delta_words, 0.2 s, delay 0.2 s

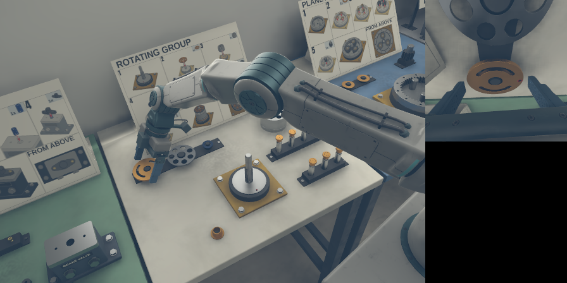R -266 717 655, -42 87 -26, 53 0 -85, 102. Camera 746, -7 69 72, 100 10 0

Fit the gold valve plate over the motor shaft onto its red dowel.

R right 0 tipaway 0 close 29
